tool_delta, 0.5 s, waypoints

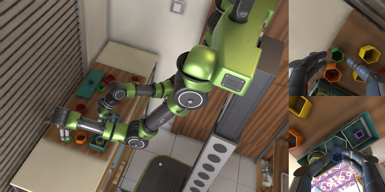R -72 1229 858, 1 100 3, 75 -3 67, 20, tips 0 -19 145, 12 18 146, -12 19 146. L -269 1240 799, -1 100 -3, -15 2 99, 45, tips 0 32 145, 12 -30 147, -12 -30 147. Base. Camera 2162, 8 75 66, 99 -11 0

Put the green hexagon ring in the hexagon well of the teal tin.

R501499503500500500486t500507497i500495498m500493498 L497501506499498498501t500499500i500500500m500501500 B500500500
